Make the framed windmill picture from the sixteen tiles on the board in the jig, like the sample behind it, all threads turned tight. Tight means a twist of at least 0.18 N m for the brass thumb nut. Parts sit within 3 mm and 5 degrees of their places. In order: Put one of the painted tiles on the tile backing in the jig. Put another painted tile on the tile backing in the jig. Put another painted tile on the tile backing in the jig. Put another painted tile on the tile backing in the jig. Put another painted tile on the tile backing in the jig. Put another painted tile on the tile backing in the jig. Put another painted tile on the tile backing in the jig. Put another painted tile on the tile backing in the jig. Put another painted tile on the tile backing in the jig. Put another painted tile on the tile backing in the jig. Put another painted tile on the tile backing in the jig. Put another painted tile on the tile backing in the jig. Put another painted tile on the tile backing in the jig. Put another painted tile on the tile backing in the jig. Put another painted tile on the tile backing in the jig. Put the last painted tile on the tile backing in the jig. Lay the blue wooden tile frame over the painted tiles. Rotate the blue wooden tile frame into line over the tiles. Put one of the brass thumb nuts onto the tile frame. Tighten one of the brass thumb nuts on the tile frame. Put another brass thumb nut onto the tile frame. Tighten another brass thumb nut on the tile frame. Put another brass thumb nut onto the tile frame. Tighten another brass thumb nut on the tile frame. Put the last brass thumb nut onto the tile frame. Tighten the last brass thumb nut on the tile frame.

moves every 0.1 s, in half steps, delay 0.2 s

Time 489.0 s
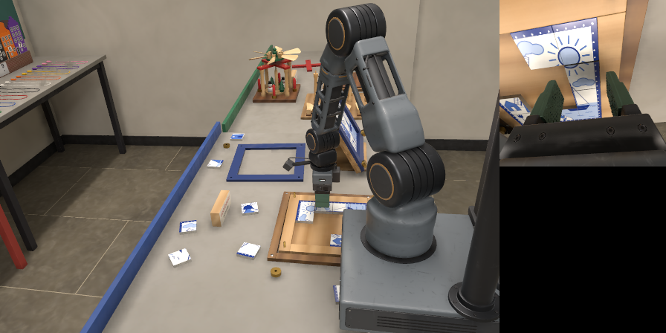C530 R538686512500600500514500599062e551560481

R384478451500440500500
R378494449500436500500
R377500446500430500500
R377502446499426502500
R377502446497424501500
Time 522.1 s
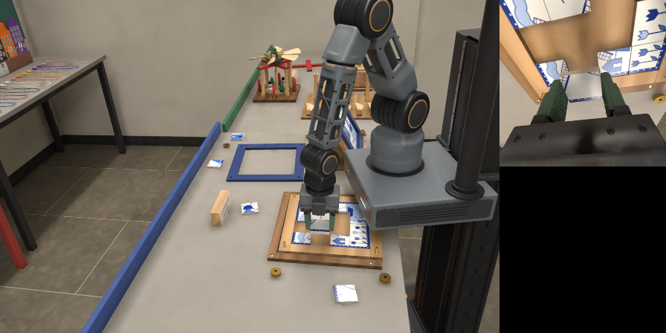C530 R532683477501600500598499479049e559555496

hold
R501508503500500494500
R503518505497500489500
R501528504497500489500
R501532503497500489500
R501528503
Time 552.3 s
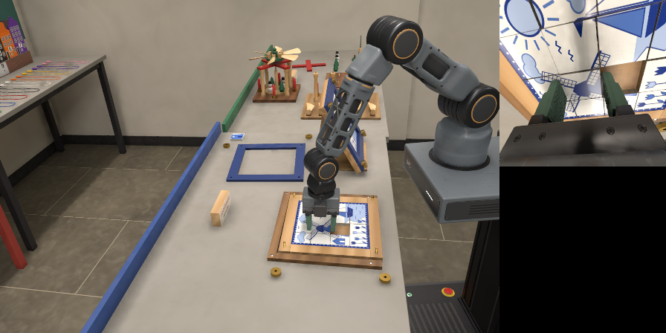C530 R535693489500600500598500480057e578573503

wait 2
R500476500
R500450500
R500430500
R500426500
R500438500
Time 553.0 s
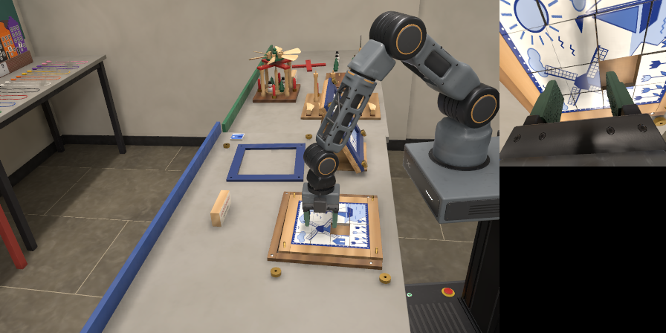C530 R535688489500600500598500480062e581569504

R500458500
R499478502
hold
R500500500
hold
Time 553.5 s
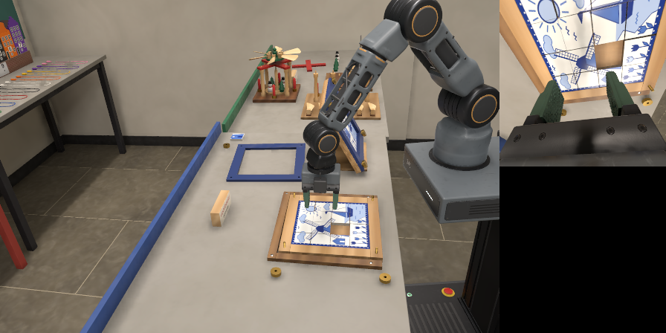C530 R535674489500600500598500480062e589562506

B501500500
B508500499
B522500499
B537500499
B549500499
B556500498
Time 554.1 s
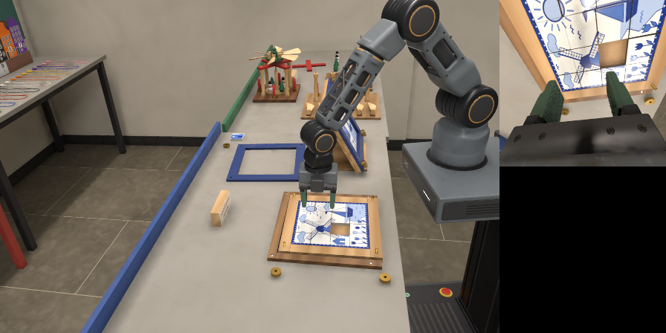C530 R531674489500600500598500480062e585562506

B557500498
B552500498
B543500499
B531500499
B516500499
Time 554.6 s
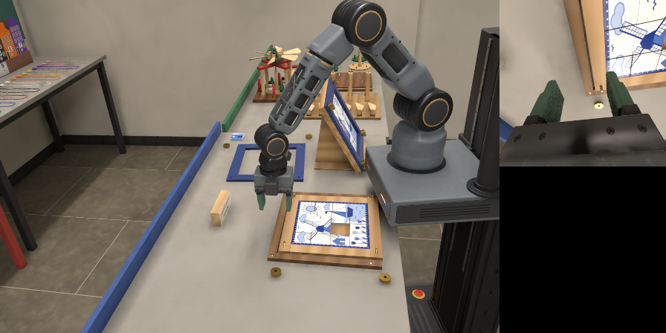C530 R502675490501600500598499479062e556562506

B510500495
B518500483
B534499468
R491504503 B547498456
B553498452
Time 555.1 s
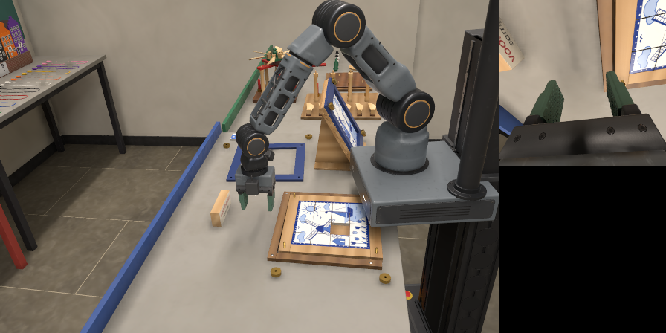C530 R491674492500600500597500478062e544562508

B551498456
B542499463
B529499475
B513500489
R505498497
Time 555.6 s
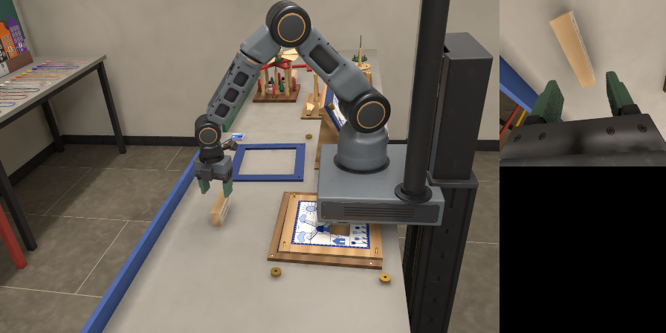C530 R461675514501600500593499462062e518562521

hold
hold
hold
hold
hold
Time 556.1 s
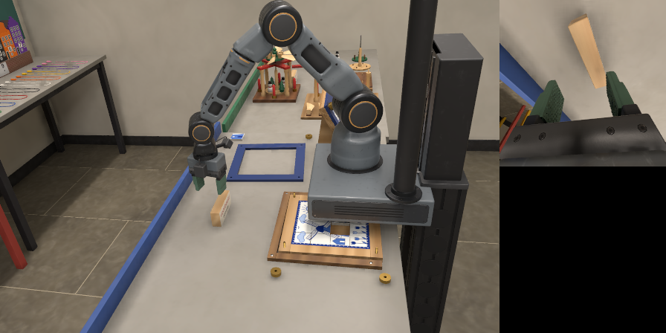C530 R458674517500600500592500460062e514562522

R502500532500510500500
R507502568500522500500
R512502603500528500500
R513502625500532500500
R513502637500534500500
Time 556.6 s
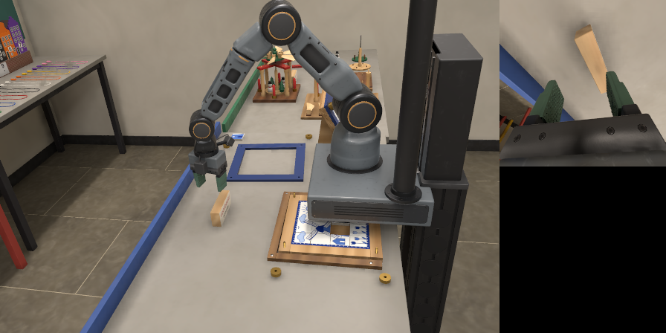C530 R459675524500600500588500453062e515562526

R514504642500536500500
R515504640502540501500
R515502640503542499500
R515502640503542499500
R513504639502542501500
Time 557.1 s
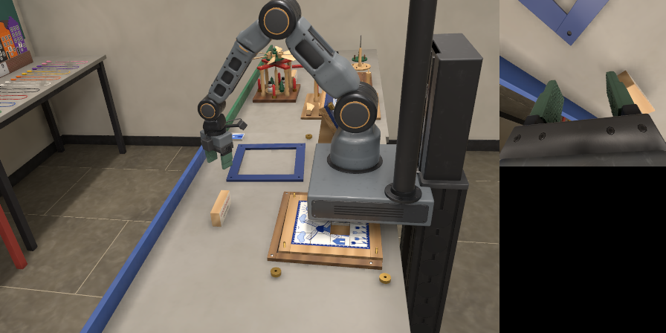C530 R462675559500600499569500427062e516562543

R515504640500542500500
R515502640500542500500
R515502640503542499500
R513504639503542499500
R513506639502540501500
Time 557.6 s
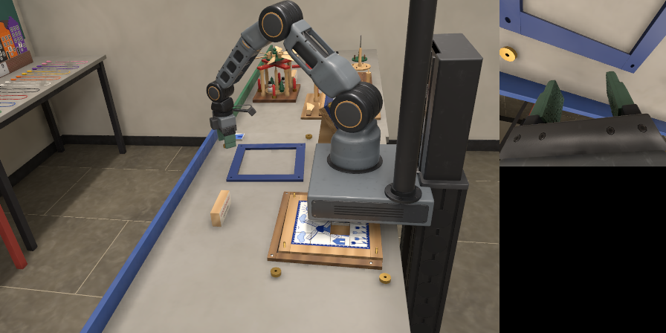C530 R466676597500600499536499407062e517569561

R513508639502538501500
R514514629502536501500
R511520611502534501500
R507526580502530501500
R503526549500526500500
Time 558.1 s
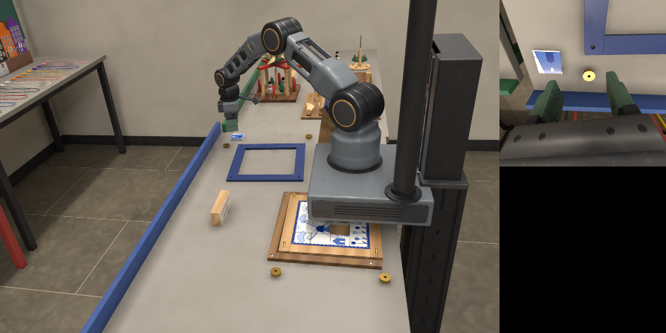C530 R470678633500600500500500400062e518585579

R501516523
R499506508502504501500
hold
R499500497
hold
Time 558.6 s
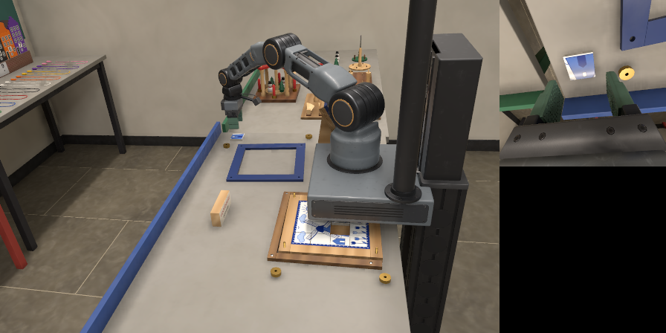C530 R471683646500600500482500402062e518596586

R500502500
R501516504500502500500
R500534506
R501550504
R501556504500502500500
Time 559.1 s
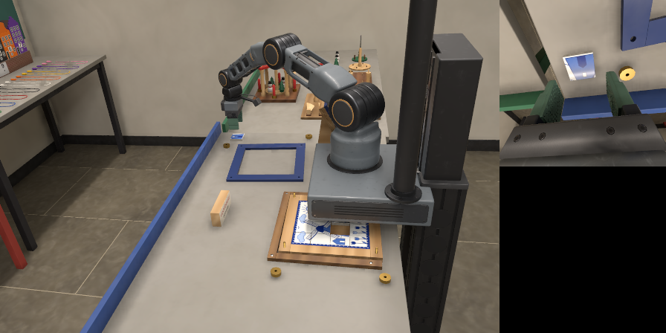C530 R471684646500600500482500402062e518597586

R501548503
R500532500
R500514500
hold
R500500500
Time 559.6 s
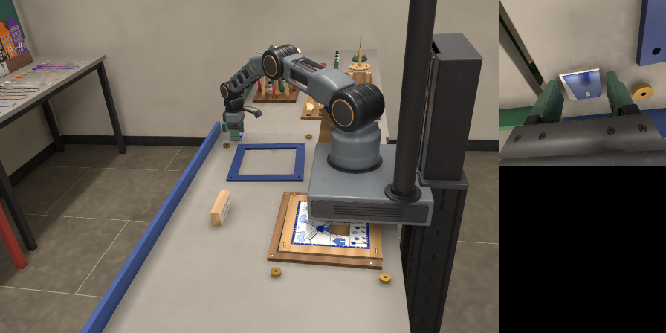C530 R471696647500600500480500402062e517606588

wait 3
R500500500500500500493
hold
hold
R500500500500500500493
R500500500500500500493
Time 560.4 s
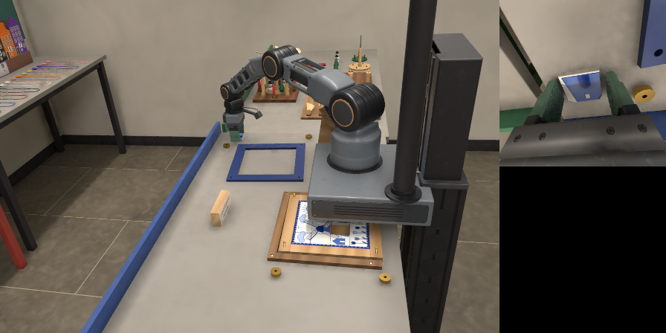C530 R471697647500600500480500402058e517606588

R500500500500500500493
hold
hold
R498482499500498500493
R499450497
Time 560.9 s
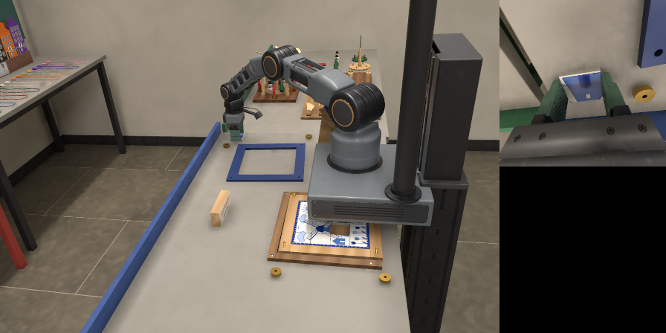C530 R471697647500600500480500402049e517606588

R488422479500494500500
R468410445500488500500
R447422413501482498500
R435452390499478497500
R430478380498476499500
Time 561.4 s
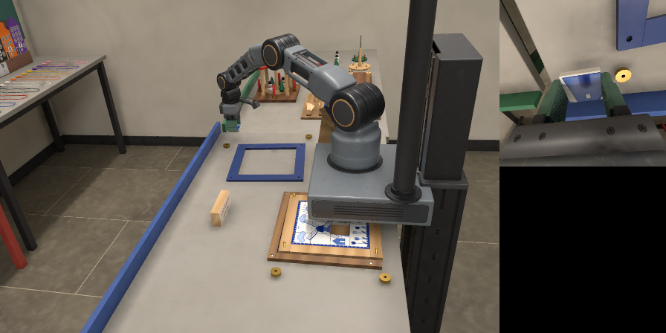C530 R468682641500600500485500401049e517594583

R429490377498476499500
R430494380500476500500
R434496387499476502500
R449496407497478501500
R463496435498482499500
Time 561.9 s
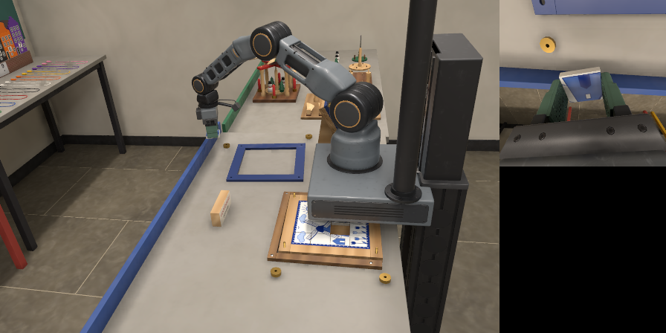C530 R450675610501600501507501400049e509583567

R478498463500488500500
R491500484
hold
hold
B499500501
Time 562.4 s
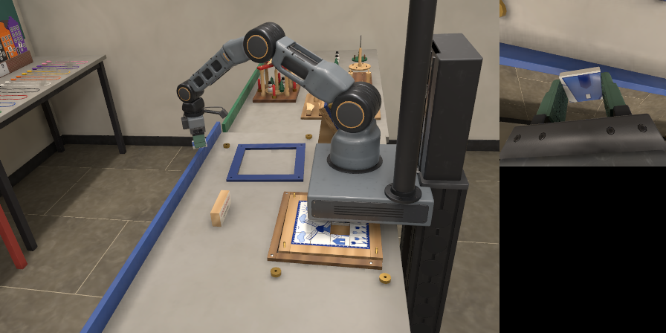C530 R441675594501600500521500402049e505582559

B492500502
B479500504
B464500506
B452500509
B445499511
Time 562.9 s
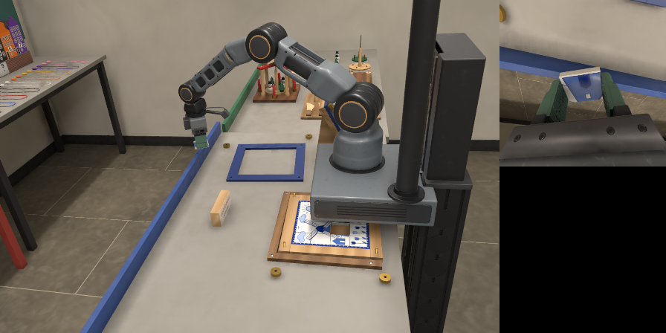C530 R444675594501600500521500402049e509582559

B441499512
B443499509
B449499506
B458500506
B471500504
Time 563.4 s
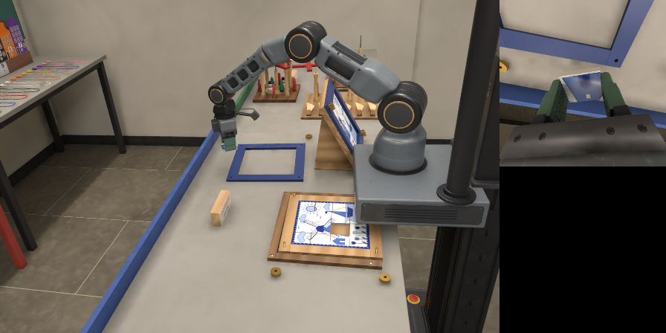C530 R471674583500600500524500403049e536582551

B486500502
B490500498
B479500491
B464500486
B456500484
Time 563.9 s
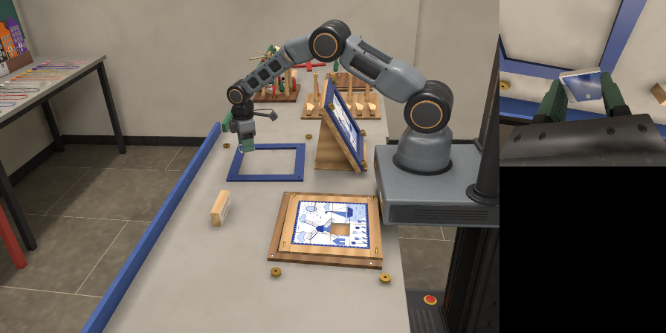C530 R483675579501600500525500403049e549582547

B458500484
B470500488
B486500494
hold
hold
